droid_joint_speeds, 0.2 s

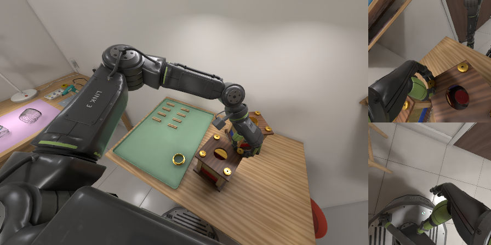R joints -35 14 -5 42 -94 8 -132, -63 -312 445, 37 52 -77, -37 -67 -64, 96, tips 15 -12 123, 21 106 124, 4 106 125, -13 107 122, -28 104 102. L joints 103 13 -107 94 128 -45 -43, 377 -100 1015, -1 0 -100, 31 95 0, 19, tips 16 -30 124, 23 -64 125, 6 -65 125, -10 -41 66, -21 -39 59. Torso joints 456. Base. Head 19 48. Camera 95 24 1423, 63 22 -74, 32 -95 0

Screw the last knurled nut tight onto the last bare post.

[0.00, 0.00, 0.00, 0.00, 0.01, 0.00, -0.01, 0.00, 0.000, 0.000, 0.000, 0.000, 0.000, 0.000, 0.000, 0.000, 0.000, 0.000, 0.000, 0.000, 0.000, 0.000, 0.000, 0.00, -0.01, 0.01, -0.01, 0.01, -0.02, -0.02, 0.99, 0.016, -0.113, -0.070, -0.012, 0.064, -0.029, -0.002, 0.059, -0.032, 0.000, 0.003, -0.005, -0.001, 0.000, -0.006, 0.000, 0.000, 0.000, 0.00, 0.00, 0.00]
